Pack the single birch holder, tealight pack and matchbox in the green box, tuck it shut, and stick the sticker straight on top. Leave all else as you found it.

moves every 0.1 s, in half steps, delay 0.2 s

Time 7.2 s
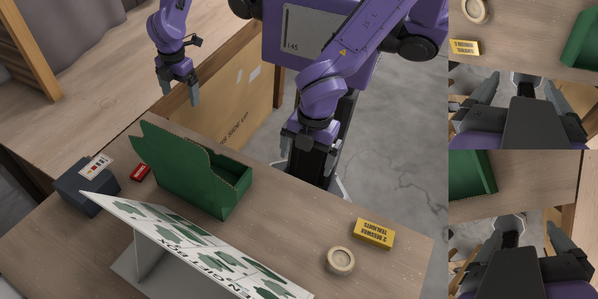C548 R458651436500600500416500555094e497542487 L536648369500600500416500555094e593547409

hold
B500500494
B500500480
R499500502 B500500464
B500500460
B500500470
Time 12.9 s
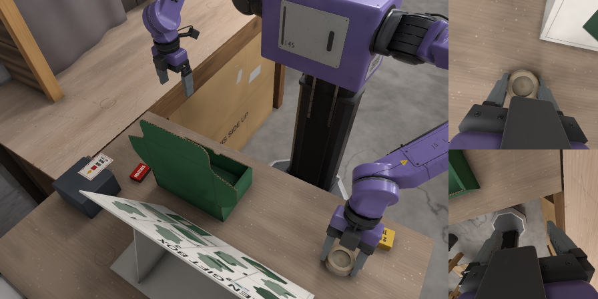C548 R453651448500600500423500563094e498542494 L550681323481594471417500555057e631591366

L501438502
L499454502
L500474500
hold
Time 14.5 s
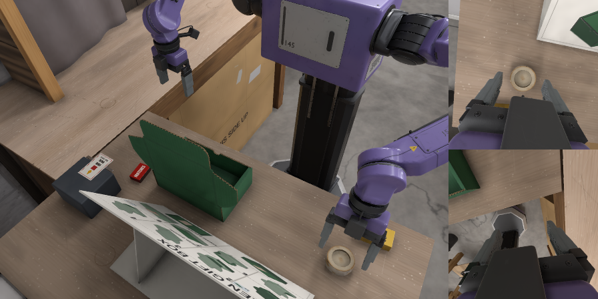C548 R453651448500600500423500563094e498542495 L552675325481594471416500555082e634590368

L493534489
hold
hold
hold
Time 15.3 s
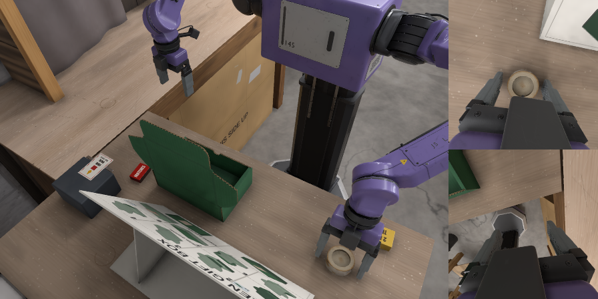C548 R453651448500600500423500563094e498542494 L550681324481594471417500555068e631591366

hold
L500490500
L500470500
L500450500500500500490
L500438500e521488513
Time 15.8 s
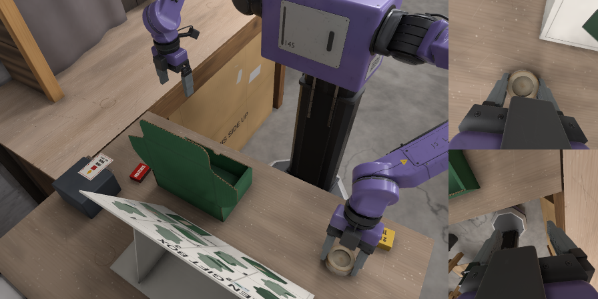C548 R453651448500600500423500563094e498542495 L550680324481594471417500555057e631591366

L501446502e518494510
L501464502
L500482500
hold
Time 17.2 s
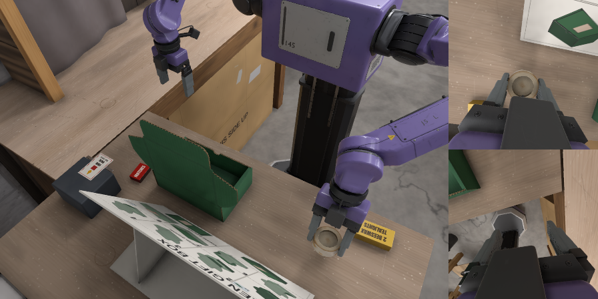C548 R453651448500600500423500563094e498542494 L538669333482594471416501555057e623583367

L408460600e414452514
L406460599e411454519
L400462596e403460523
L395466592e398466528
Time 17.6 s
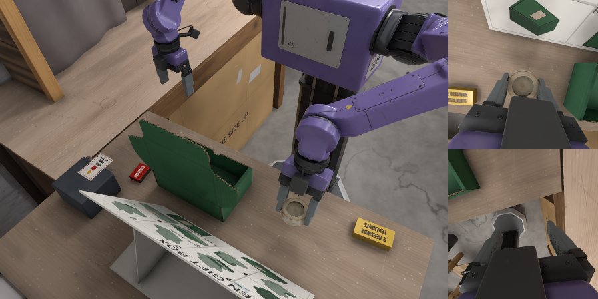C548 R453651448500600500423500563094e498542494 L522662351482594471416501555057e609575369

L391474586e393474531
L386480583e388484533
L382488575e385498537
L377496570e382510538
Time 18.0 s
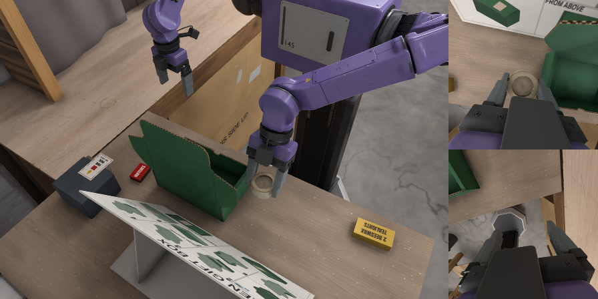C548 R453651448500600500423500563094e498542494 L507658363482594471416501555057e592571374

L373506562e381524542
L370514557e382536544
L370526551e384550547
L372536545e387564550
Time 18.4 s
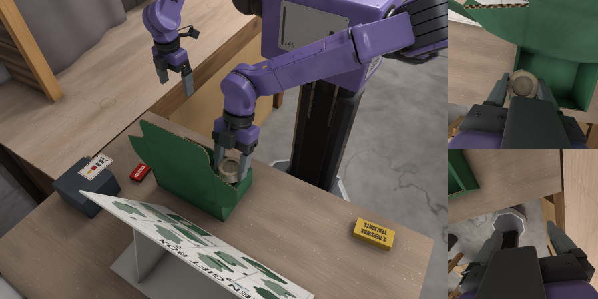C548 R453651448500600500423500563094e498542494 L487658374482594471416501555057e573573380

L376552536e393578551
L386566526e401592552
L414580514e425588540
L446586500e448578526
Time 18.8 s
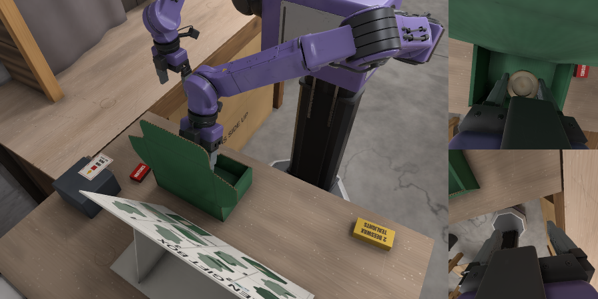C548 R453651448500600500423500563094e498542495 L467666381483594471416501555057e555585389

L473576492e471558512
L491560489
L498538491
hold
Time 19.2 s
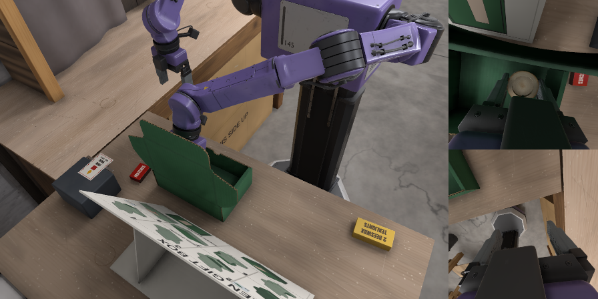C548 R453651448500600500423500563094e498542494 L460679381482594471417500555057e548596392

hold
hold
hold
L501500498500500500514
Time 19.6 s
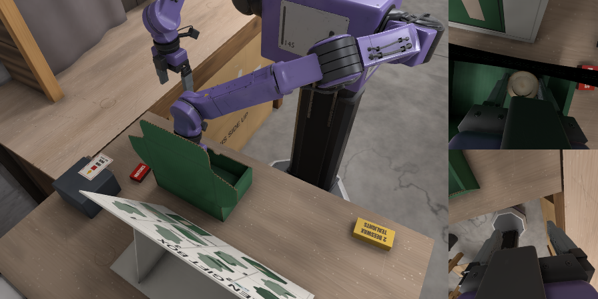C548 R453651448500600500423500563094e498542494 L460680381481594471417500555057e548597392

L500500500500500500509
hold
hold
L500494500
L503468503
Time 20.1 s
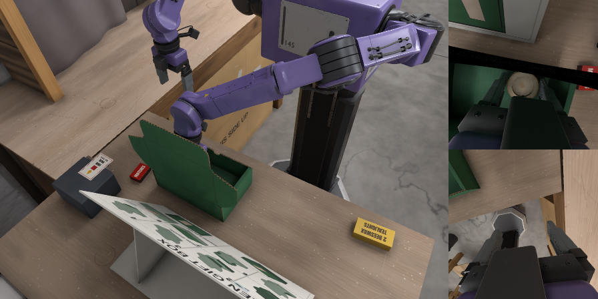C548 R453651448500600500423500563094e498542494 L460681381481594471417500555066e548597392

L509438505
L531414501e537434480
L557406492e560418468
L588416478e583412454
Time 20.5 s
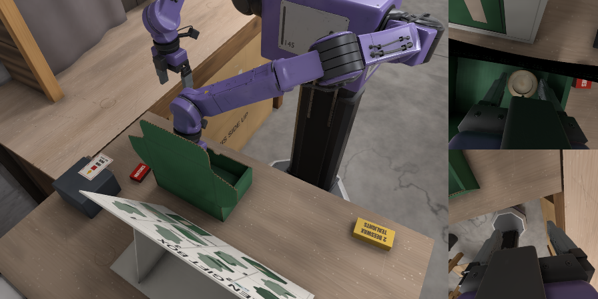C548 R453651448500600500423500563094e498542494 L460675381481594471417500555066e550592392

L612432469e599416448
L627454461e612426446
L634470457502500499528e618440448
L637484453503498497500e619454452
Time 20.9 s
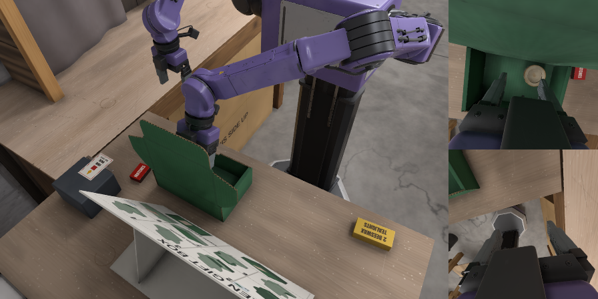C548 R453651448500600500423500563094e498542495 L474662378481594471417500555066e564578384

L639494454506498495500e620468454
L639502454509494492500e619480458
L641508454513494491500e620492461
L641512454516492490500e621502465
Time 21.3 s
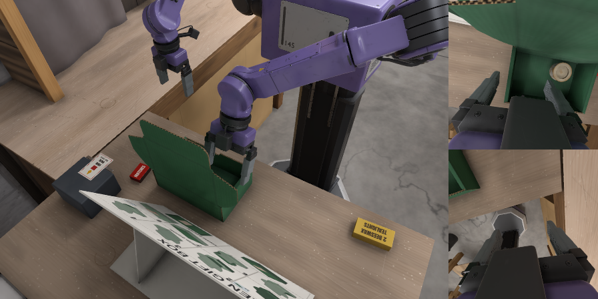C548 R453651448500600500423500563094e498542495 L495659370481594472416500555094e583572376

L641514454516492490500e621510472
L641516454516492488500e622518476
L639518454516492488500e622524482
L639518454516492490500e622532489
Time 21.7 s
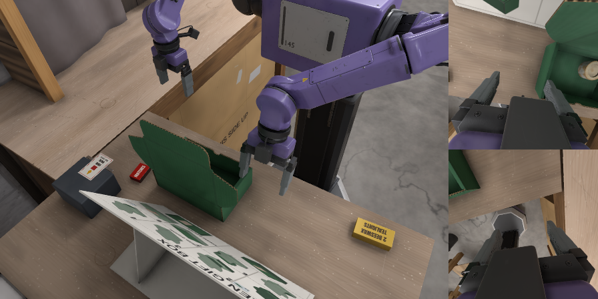C548 R453651448500600500423500563094e498542495 L520661362487597479414499551094e603572371

L639520454513492491500e624538497
L639520454511494493500e628546505
L640520452e631556514
L640518452e635568524
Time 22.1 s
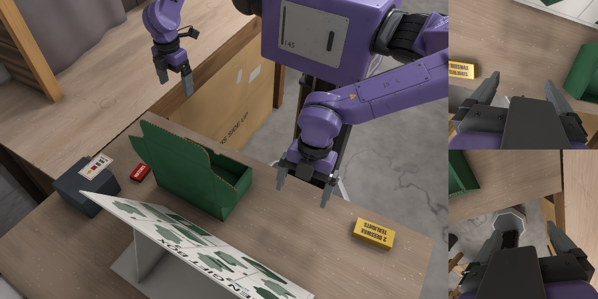C548 R453651448500600500423500563094e498542495 L539663355492599486412500548094e623578370

L638516451e636586532
L637512453e637612543
L630510457e624648547
L595508470
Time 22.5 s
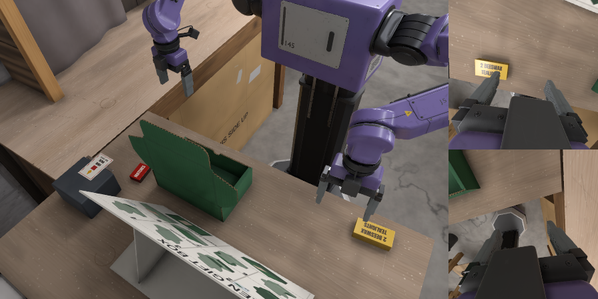C548 R453651448500600500423500563094e498542495 L563665346493599488412499547094e646591374

hold
hold
hold
hold
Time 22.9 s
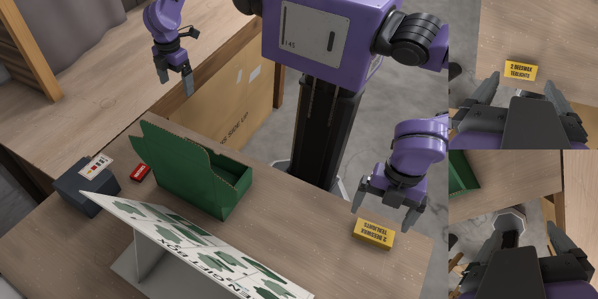C548 R454651448500600500423500563094e498542495 L575666342492599488412499547094e657607379

hold
L501528496
L498556493
L497570491
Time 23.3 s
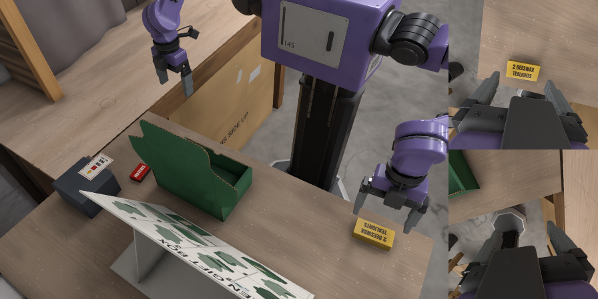C548 R453651448500600500423500563094e498542495 L575666342494599488412500547094e656606379

L495568490e485490487
L496560493
L495552494
L497536495
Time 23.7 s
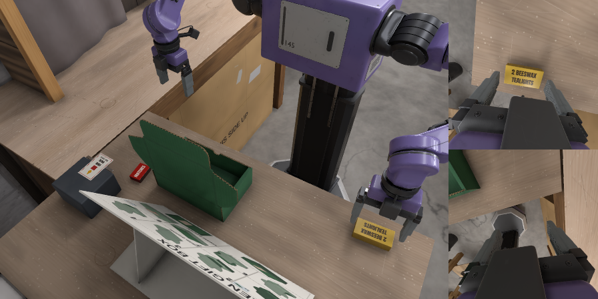C548 R453651448500600500423500563094e498542495 L574678340494599488412500547094e654604376

hold
hold
hold
hold
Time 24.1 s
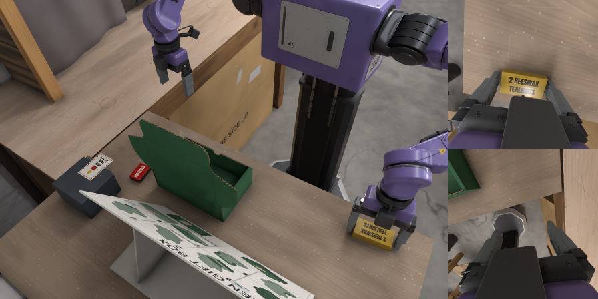C548 R453651448500600500423500563094e498542495 L574682340494599488412500547094e652603375

L499500502500500500483
hold
hold
hold
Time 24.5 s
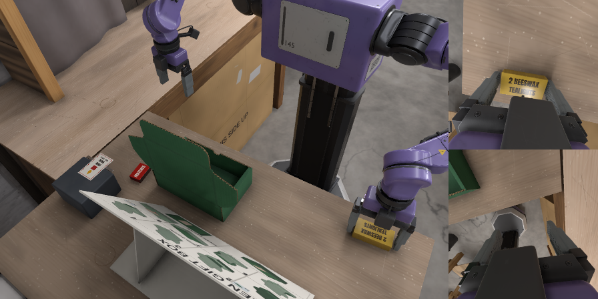C548 R453651448500600500423500563094e498542495 L574682340494599488412500547083e652603375

L500488500500500500492
L500468500
L500450500
L500438500500500500504
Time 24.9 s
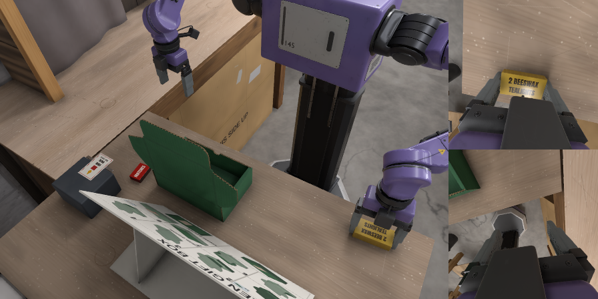C548 R453651448500600500423500563094e498542495 L574681340494599488412500547082e652603376

L500446500
hold
L500484500
hold
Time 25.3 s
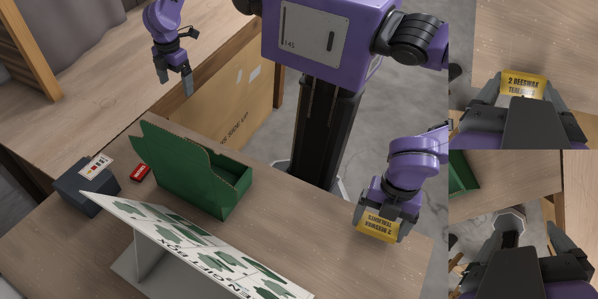C548 R453651448500600500423500563094e498542495 L574673340494599488412500547082e654604377

hold
hold
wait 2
L458500515
L416498531e420412461
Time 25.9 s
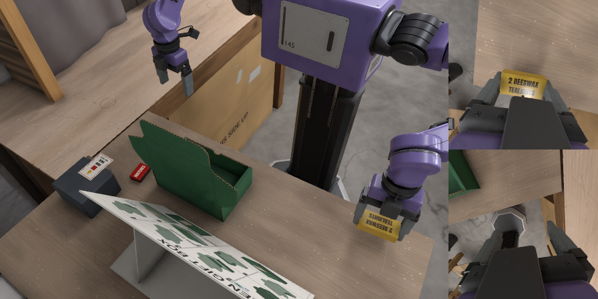C548 R453651448500600500423500563094e498542495 L574672340494599488412500547082e654603377

L382482546498502499500e388392454
L368464557499504502500e384406463
L368448563e386416476
L376438567501504502500e389424488
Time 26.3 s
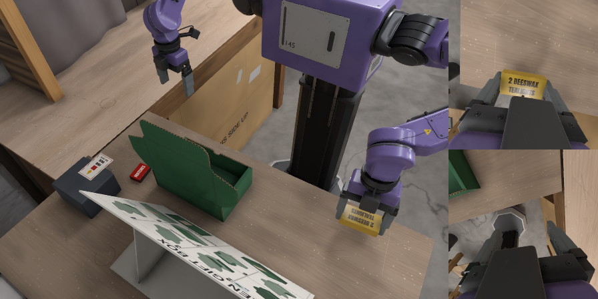C548 R453651448500600500423500563094e498542495 L559670345495599487412502547082e640589371

L379434568501504502500e390430496
L381432569e393436503
L379436570501504502500e390442511
L378438572501506502500e389450517
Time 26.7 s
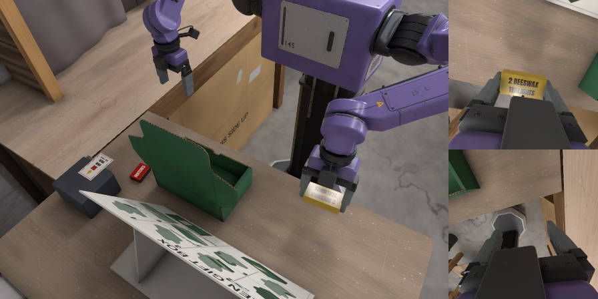C548 R453651448500600500423500563094e498542495 L540660356494599487413501549082e622577370

L376444572e387458523
L376448574500504500500e384466526
L374460573500504500500e381476529
L369470574e378486532
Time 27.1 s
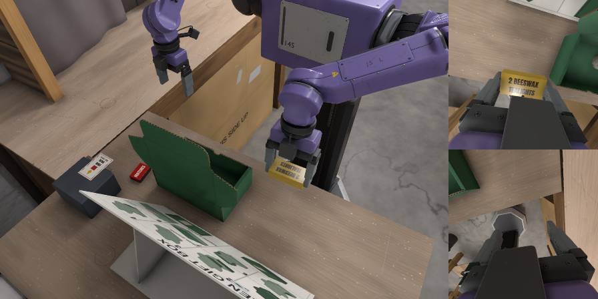C548 R453651448500600500423500563094e498542495 L521651367494599487414501551082e604569373

L368490571501504502500e375500536
L369510567501504502500e375514536
L378544558501506502500e380534531
L393574545e388552525
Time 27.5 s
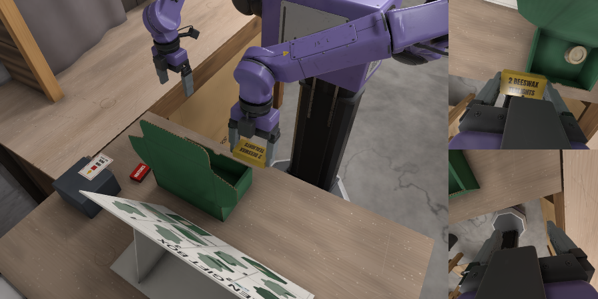C548 R453651448500600500423500563094e498542495 L500648378494599488415501552082e584568379

L414606529499504502500e404566515
L436622512e421574508
L458626500e439572501
L475616494499502504500e457564498
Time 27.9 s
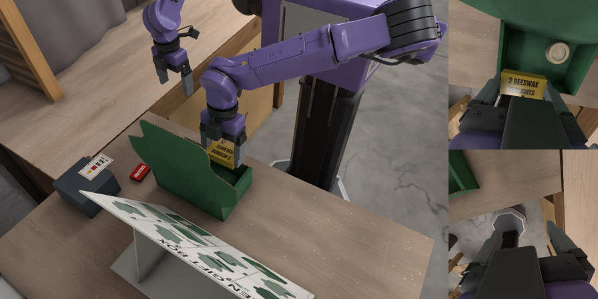C548 R453651448500600500423500563094e498542495 L484665384494599488416501554082e567577382

L486596492e470554495
L492570491499502502500
L498544493
hold
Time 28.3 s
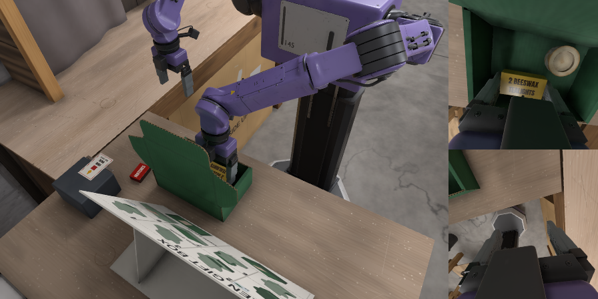C548 R453651448500600500423500563094e498542494 L482679383493599488416501555082e561587382

hold
L500502500
L500500500
hold
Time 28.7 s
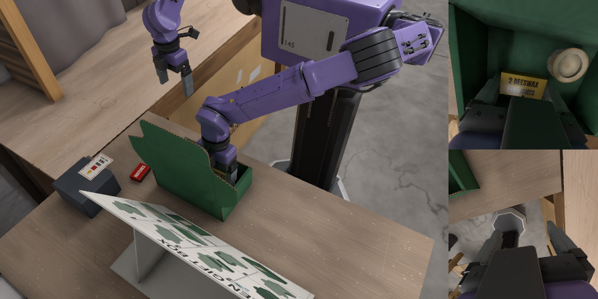C548 R453651448500600500423500563094e498542494 L482682383493599488417501555082e560588382

L500500500500500500514
L500500500500500500510
hold
hold
L501480502
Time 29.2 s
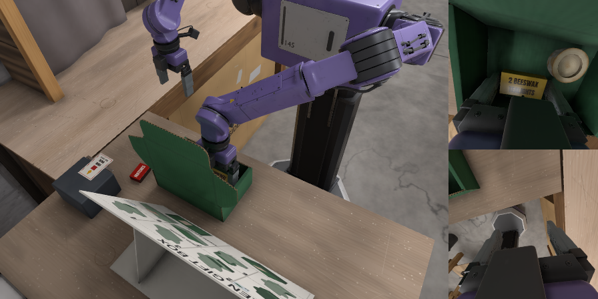C548 R453651448500600500423500563094e498542494 L482682383493599488417501555092e560588382

L505448506500502500500
L510414509500512500500
L514394510499526502500e545450490
L517390511499538502500
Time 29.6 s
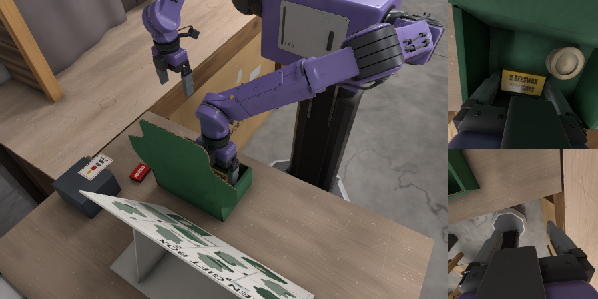C548 R453651448500600500423500563094e498542494 L482676383492599488418501557092e562585382

L521392508500546500500
L522396504500550500500
L522400502500552500500e554474481
L523402501500554500500e554480479
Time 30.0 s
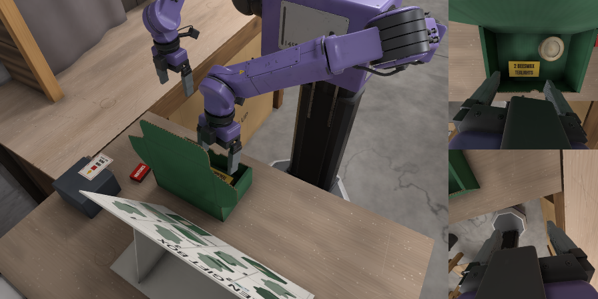C548 R453651448500600500423500563094e498542495 L485656385488599490435500576092e570577380

L526402497500552500500e552484480
L528402492500552500500e551486484
L529402488500552500500e548488485
L528404483500552500500e546492487
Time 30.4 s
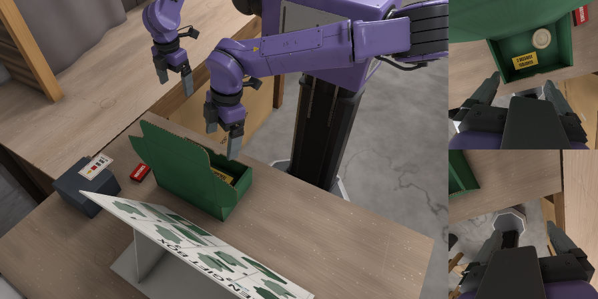C548 R453651448500600500423500563094e498542494 L489643385486599493456500590092e579574376

L530406478500552500500
L529412467500552500460
L528418454500552500460
L525436438500552500460
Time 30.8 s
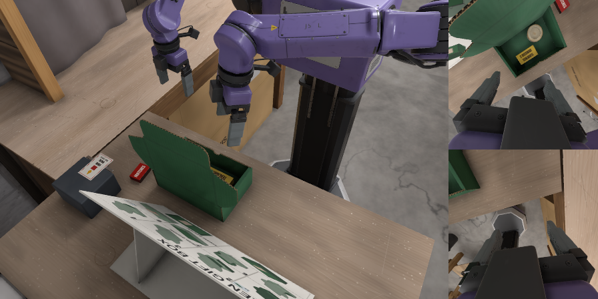C548 R453651448500600500423500563094e498542495 L493627381484599498484500599090e586573374

L517456424500552500471
L509484415500552500500e501540475
L500512410499552502500
L493534412499552502500
